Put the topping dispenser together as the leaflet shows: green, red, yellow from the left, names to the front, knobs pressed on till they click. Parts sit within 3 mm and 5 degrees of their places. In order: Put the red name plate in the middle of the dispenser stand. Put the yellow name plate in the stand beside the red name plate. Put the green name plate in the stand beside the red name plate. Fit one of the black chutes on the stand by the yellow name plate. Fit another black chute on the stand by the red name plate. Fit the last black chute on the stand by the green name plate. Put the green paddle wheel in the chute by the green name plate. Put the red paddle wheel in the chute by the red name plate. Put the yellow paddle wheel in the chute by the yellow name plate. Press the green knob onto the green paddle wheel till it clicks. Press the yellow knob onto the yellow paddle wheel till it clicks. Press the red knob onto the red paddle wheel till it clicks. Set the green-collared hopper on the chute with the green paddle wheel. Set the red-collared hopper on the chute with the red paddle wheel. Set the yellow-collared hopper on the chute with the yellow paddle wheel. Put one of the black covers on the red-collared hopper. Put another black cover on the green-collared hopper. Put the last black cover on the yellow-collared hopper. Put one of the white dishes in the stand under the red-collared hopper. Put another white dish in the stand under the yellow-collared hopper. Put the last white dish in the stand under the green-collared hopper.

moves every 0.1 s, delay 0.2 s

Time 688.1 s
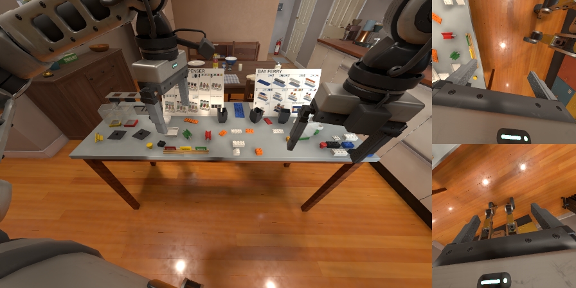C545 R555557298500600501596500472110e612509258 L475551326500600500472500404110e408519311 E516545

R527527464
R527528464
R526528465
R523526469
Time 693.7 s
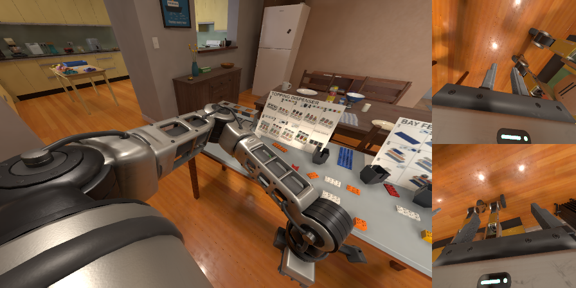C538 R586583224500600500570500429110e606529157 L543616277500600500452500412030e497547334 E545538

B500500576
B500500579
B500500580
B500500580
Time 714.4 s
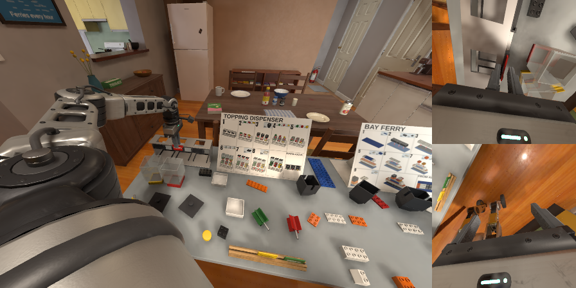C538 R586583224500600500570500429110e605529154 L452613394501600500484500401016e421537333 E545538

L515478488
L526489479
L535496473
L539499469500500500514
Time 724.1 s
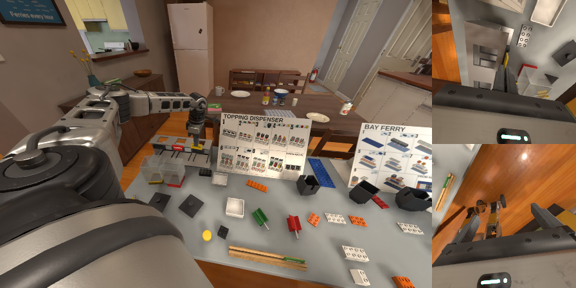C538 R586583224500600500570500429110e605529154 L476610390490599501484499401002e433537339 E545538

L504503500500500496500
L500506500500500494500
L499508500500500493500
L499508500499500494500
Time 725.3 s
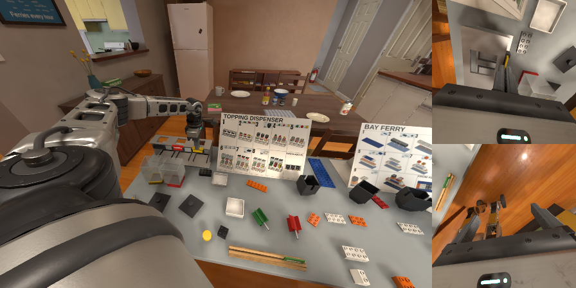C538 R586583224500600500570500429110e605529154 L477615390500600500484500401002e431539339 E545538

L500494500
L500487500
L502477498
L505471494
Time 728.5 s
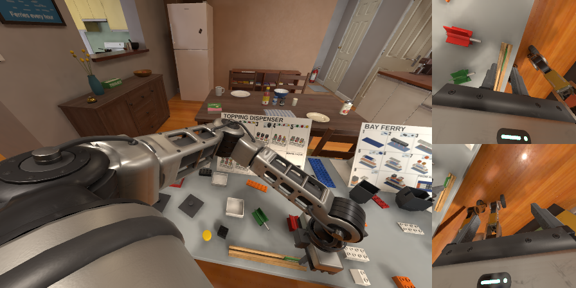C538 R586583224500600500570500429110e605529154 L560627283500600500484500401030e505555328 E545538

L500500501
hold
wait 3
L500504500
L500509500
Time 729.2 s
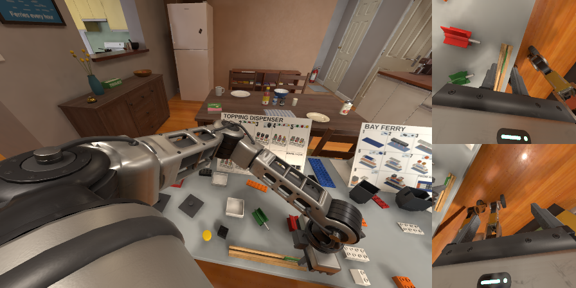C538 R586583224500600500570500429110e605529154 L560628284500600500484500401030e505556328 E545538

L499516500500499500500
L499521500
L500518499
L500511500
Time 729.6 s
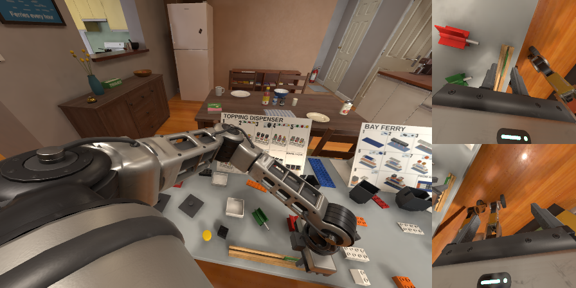C538 R586583224500600500570500429110e605529154 L560633284500600500485500401030e505558327 E545538

L500505500
hold
hold
L500500500500500500470
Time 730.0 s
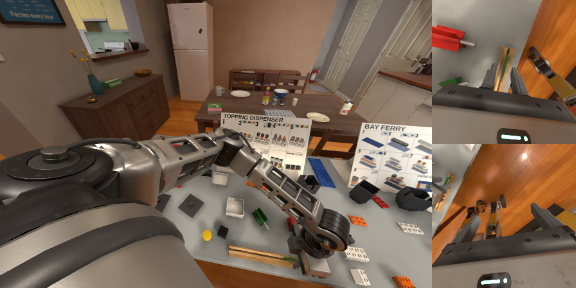C538 R586583224500600500570500429110e605529154 L560637284500600500485500401030e505561326 E545538

hold
hold
hold
hold
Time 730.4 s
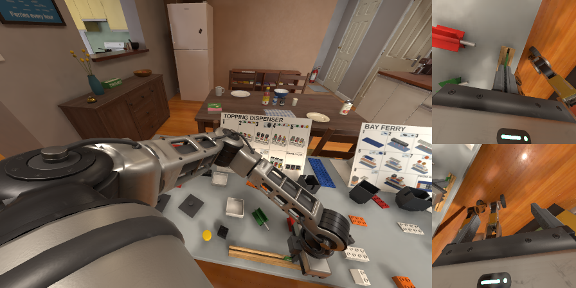C538 R586583224500600500570500429110e605529154 L560637284500600500485500401002e505561326 E545538

hold
L500494500
L500487500
L498477502
L494471507
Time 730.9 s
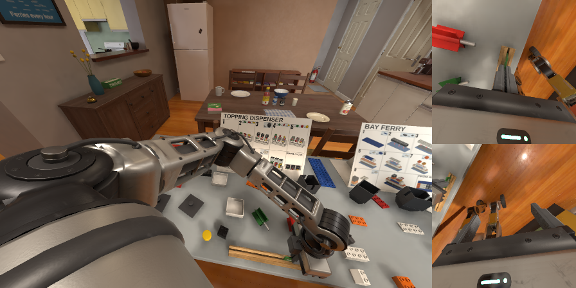C538 R586583224500600500570500429110e605529154 L560637284500600500485500401002e505560326 E545538

L484474517e483482518
L473481526e472482523
L466486533
L464487536
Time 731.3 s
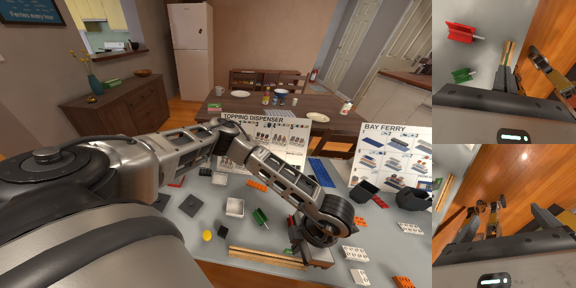C538 R586583224500600500570500429110e605529154 L558627286501600500485500401002e501554331 E545538

L464487536
L464487536
L463488536
L463489536
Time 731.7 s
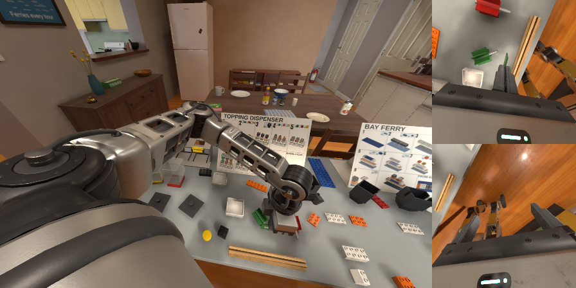C538 R586583224500600500570500429110e605529154 L543620300501600500485500401002e482548341 E545538

L462490535
L462489535
L462489535
L462491535e454486492
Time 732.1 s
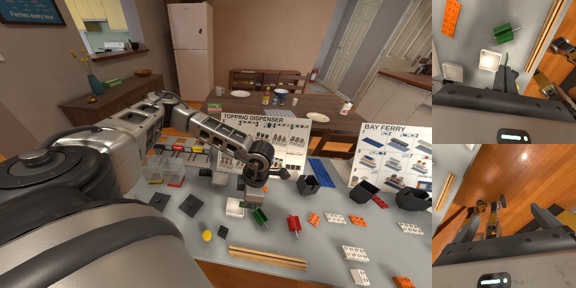C538 R586583224500600500570500429110e605529154 L525615318501600500485500401002e460542345 E545538

L461491535e456489488
L461491535e456493485
L460491534e461493484
L461491534
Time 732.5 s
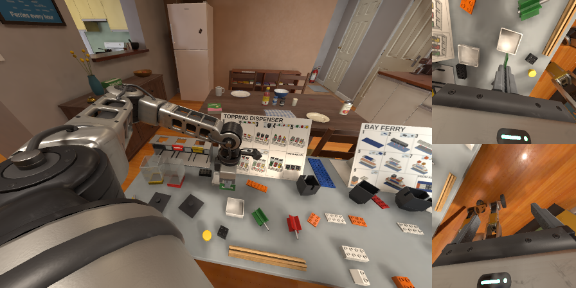C538 R586584224500600500570500429110e605529154 L508611333501600500485500401002e438538341 E545538

L461491534
L460492533
L459492533
L459492533
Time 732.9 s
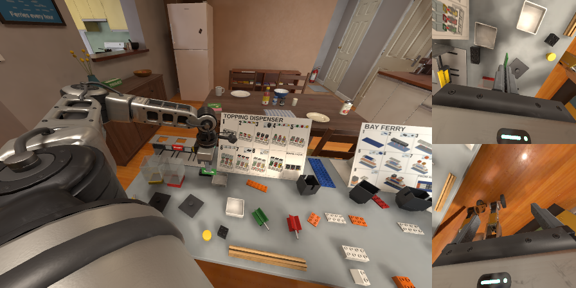C538 R586583224500600500570500429110e605529154 L491606349501600500485500401002e422535334 E545538

L459493533
L459494533
L459495532
L458495532
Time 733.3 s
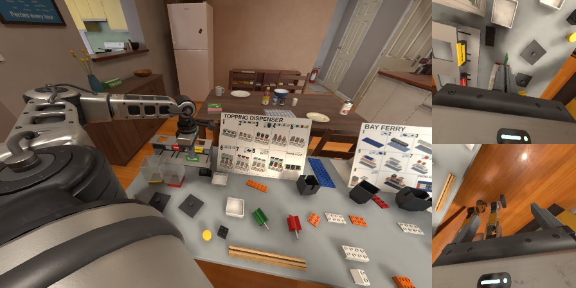C538 R586583224500600500570500429110e605529154 L473603363501600500485500401002e412534326 E545538

L458496531
L458498531
L457499531
L457499531501501501500
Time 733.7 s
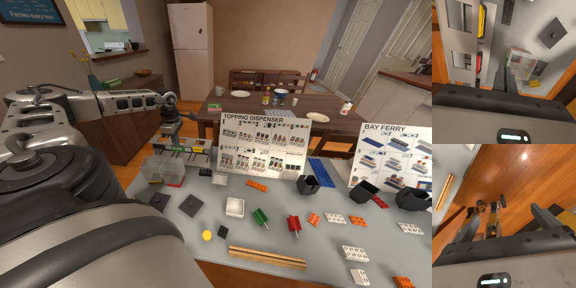C538 R586583224500600500570500429110e605529154 L455601377501600500485500401002e409534323 E545538

L458500530
L460501528
L469506523
L478511517
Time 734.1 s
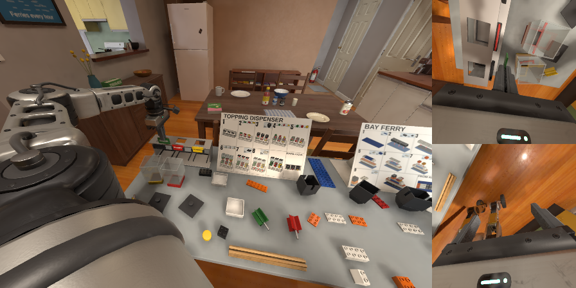C538 R586583224500600500570500429110e605529154 L436600390500600500484500401002e410534324 E545538

L489514509
L497513503
L500508500
hold
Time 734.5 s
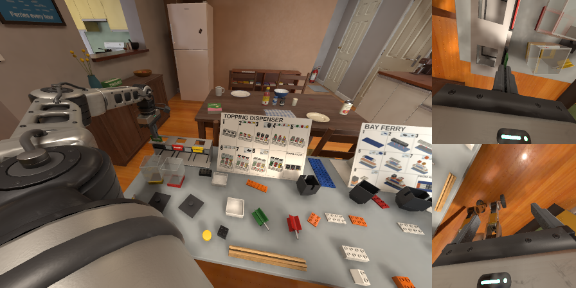C538 R586583224500600500570500429110e605529154 L426604398500600500484500401002e414535328 E545538

L500500500
hold
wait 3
L500500500500500501500
L500501500500500503500
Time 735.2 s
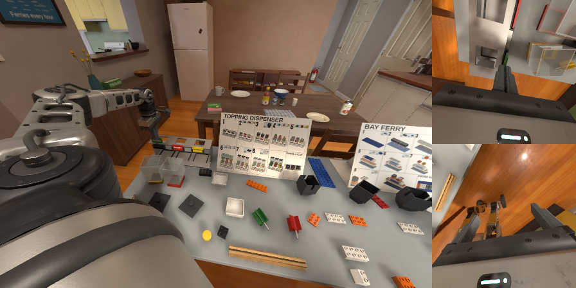C538 R586583224500600500570500429110e605529154 L426606398500600500484500401002e415535328 E545538

L499502499500500506500
L499503499501500507500
L499503499501500506500
L499503500500500504500
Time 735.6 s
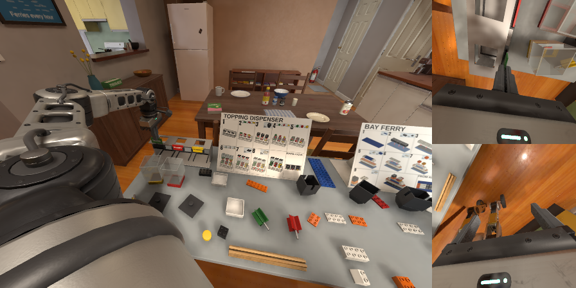C538 R586583224500600500570500429110e605529154 L425607398494600501484499401002e415535329 E545538

L500504500500500502500
L500506500
L500504502
L501501503
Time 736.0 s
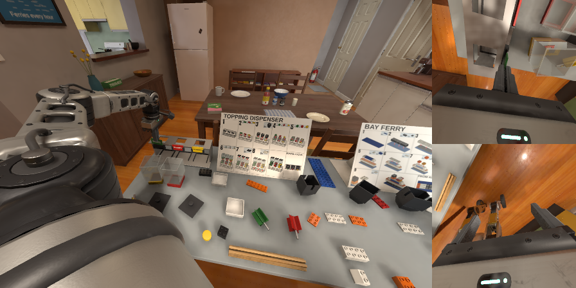C538 R586583224500600500570500429110e605529154 L425609398488599501484499401002e416535329 E545538

L504500502
L506501500
L504503500499500497500
L500506500499500493500
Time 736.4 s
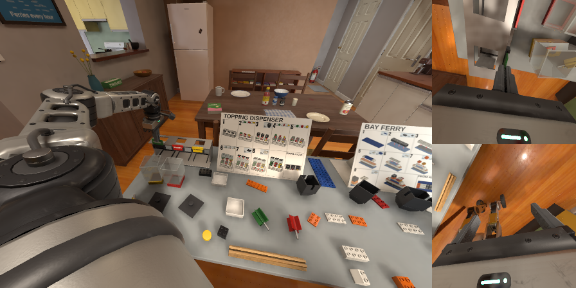C538 R586583224500600500570500429110e605529154 L426609398488599501484499401002e417536330 E545538

L499508500499500493500
L499509499500500494500
L499507499
L499506500
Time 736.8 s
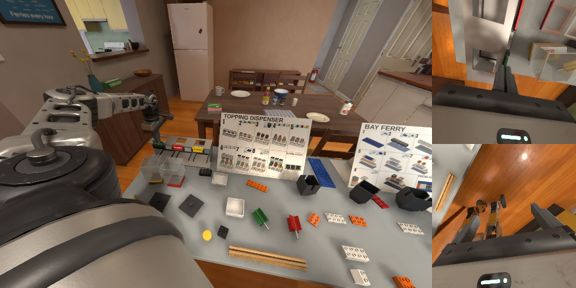C538 R586583224500600500570500429110e605529154 L426612398497600500484499401002e417536330 E545538

L500505500
L500503500
hold
hold
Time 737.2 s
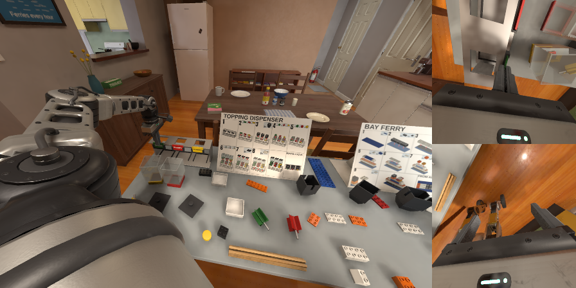C538 R586583224500600500570500429110e605529154 L426615398499600500484500401002e417537330 E545538

L500500500500500500514
L500499500
L500494500
L500486500
L501474500500499500500
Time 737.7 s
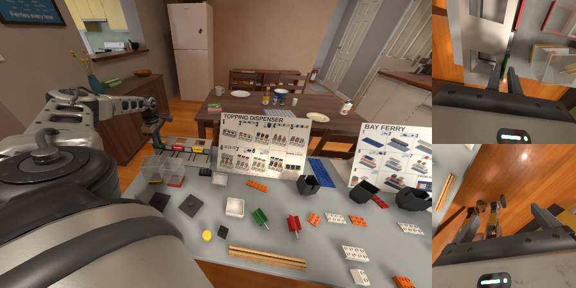C538 R586583224500600500570500429110e605529154 L426614398499600500484500401016e417537330 E545538

L504463499500498500500
L510456497500494500500
L516452495500489500540
L521451493500486500540
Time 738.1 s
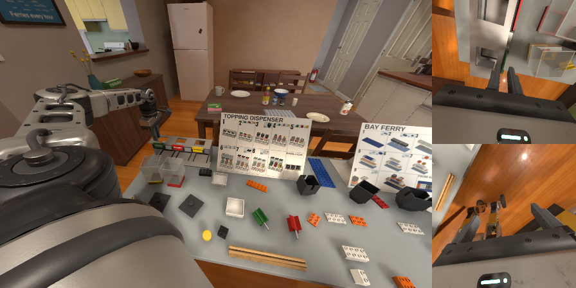C538 R586583224500600500570500429110e605529154 L426606398499600500485500401016e415535328 E545538

L522453493500486500540
L521457494499486500530
L519464494499488499500
L515475496500492499500
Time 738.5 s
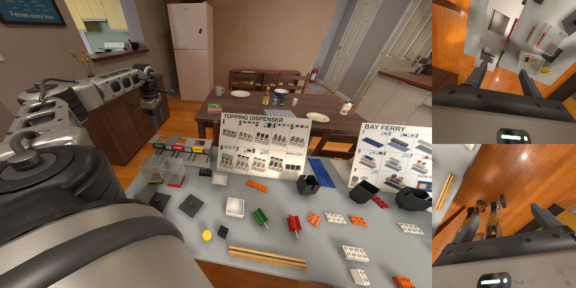C538 R586583224500600500570500429110e605529154 L435583395499600501504501400070e413533327 E545538

L508484498500495500500
L504493499
hold
L500500500500500500500
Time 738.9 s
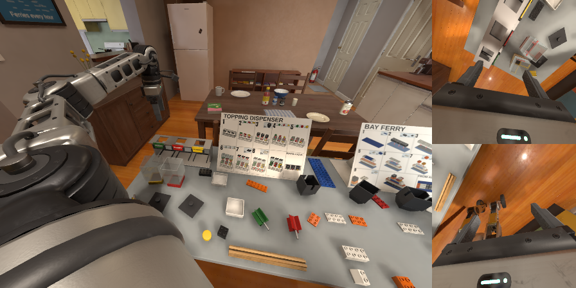C538 R586583224500600500570500429110e605529154 L441571394499600500517500402086e415532328 E545538

hold
hold
B500500495
B500500486
B500500476
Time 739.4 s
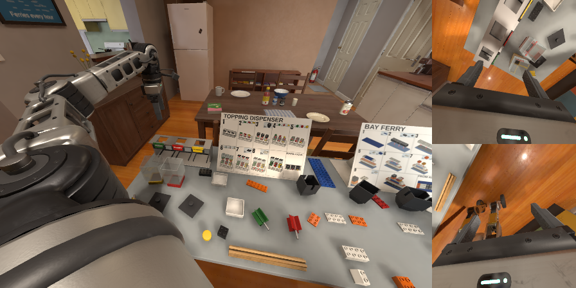C538 R586583224500600500570500429110e605529154 L441570393499600500518500402086e415532328 E545538

L502500500 B500500467
B500500457
R500500499 B500500449
L501500500 B500500442
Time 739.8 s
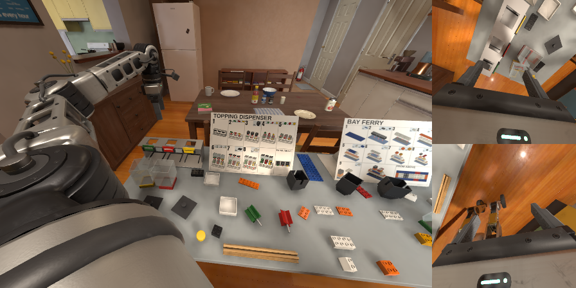C538 R586583224500600500570500429110e606529156 L442570394499600500518500402086e413532327 E545538

B500500435
B500500430
L501500500 B500500426
B500500422
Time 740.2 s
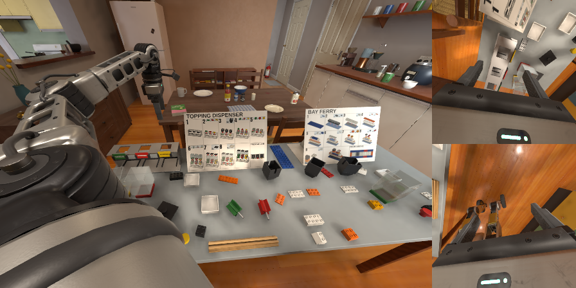C538 R586583224500600500570500429110e604529154 L442570394499600500518500402086e415532329 E545538

B500500420
B500500420
B500500421
B500500423
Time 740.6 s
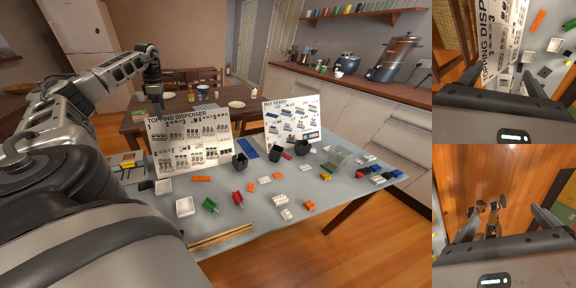C538 R586583224500600500570500429110e606529157 L442570394499600500518500402086e412532326 E545538

B500500426
B500500430
B500500436
L499500500 B500500443
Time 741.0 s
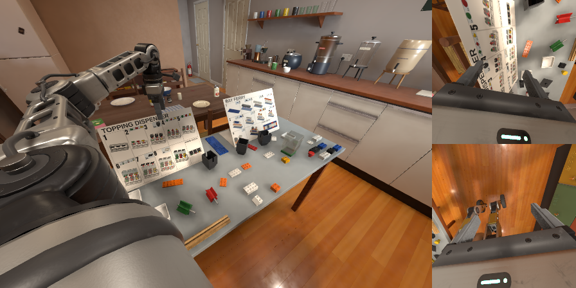C538 R586583224500600500570500429110e604529154 L442570394499600500518500402086e415532329 E545538

B500500450
L499500500 B500500458
B500500468
L499500500 B500500477
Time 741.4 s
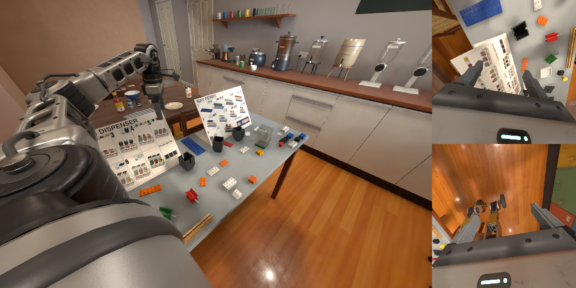C538 R586583224500600500570500429110e605529156 L442570394499600500518500402086e414532327 E545538

R500500501 B500500487
L498500499 B501500496
B508500500
L500500500 B518500500
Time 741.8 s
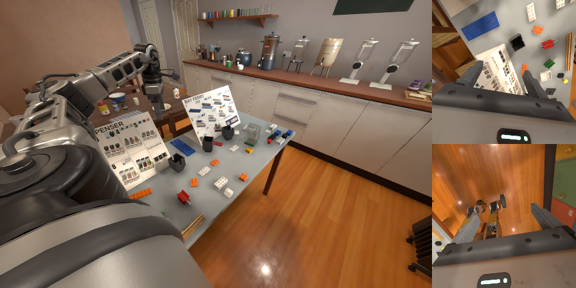C538 R586583224500600500570500429110e604529154 L442570394499600500518500402086e415532329 E545538

B529500500
B539500500
B547500500
B554500501
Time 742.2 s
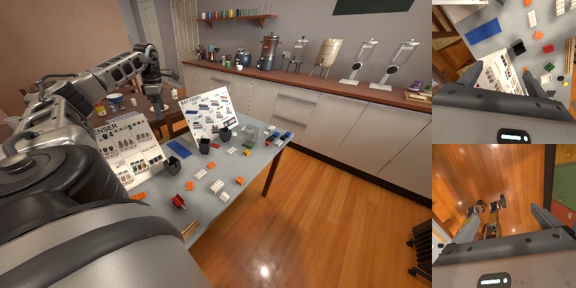C538 R586583224500600500570500429110e603529153 L441570393499600500518500402086e413532327 E545538

B560500501
B564500500
B566500500
B567500501
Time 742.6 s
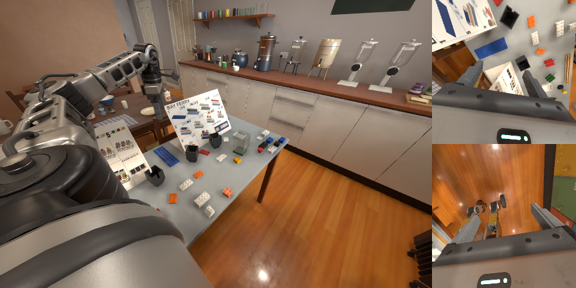C538 R586583224500600500570500429110e605529154 L441570393499600500518500402086e415532329 E545538

B566500501
B563500500
B559500500
B554500500
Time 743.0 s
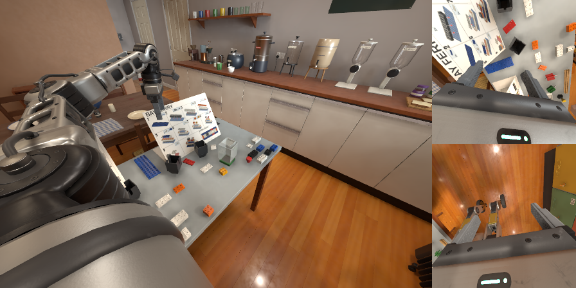C538 R586583224500600500570500429110e602529151 L441570393499600500518500402086e412532326 E545538

B546500501
B537500501
B528500500
B518500500
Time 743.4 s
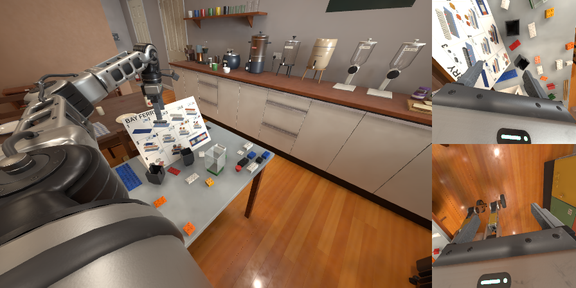C538 R586583224500600500570500429110e604529154 L441570393499600500518500402086e415532328 E545538

B508500500
hold
hold
hold
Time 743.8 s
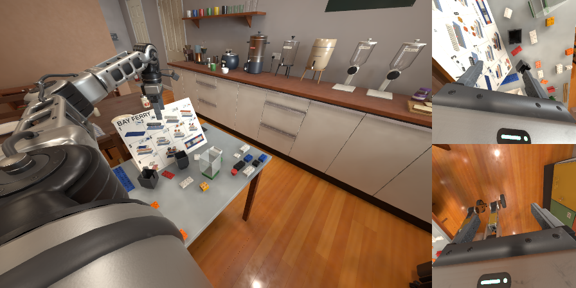C538 R586583224500600500570500429110e604529154 L441570393499600500518500402086e415532328 E545538

hold
L502506499500499500500
L505513498500497500500
L509525497500493500500
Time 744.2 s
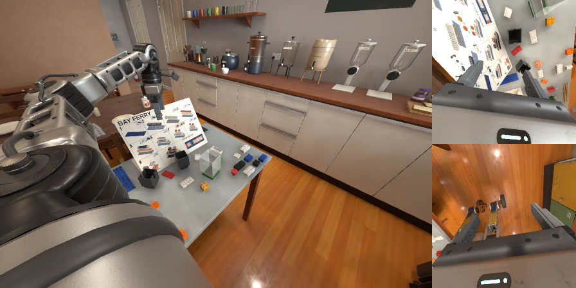C538 R586583224500600500570500429110e605529154 L441570393499600500518500402086e415532328 E545538

L513536495500490500500
L516544493500489500500
L517549493500488499500
L518551493500488499500
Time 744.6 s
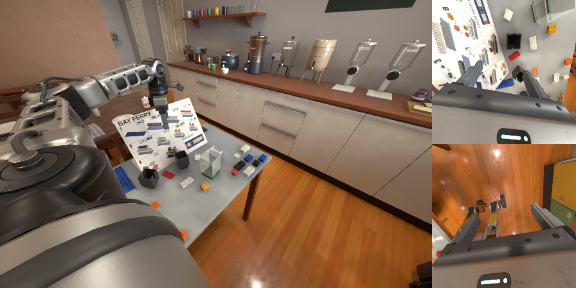C538 R586583224500600500570500429110e605529154 L446583391499600500529500404086e414533327 E545538

L517551494500488499500
L514547495500490500500
L510541496500493500500
L505529498
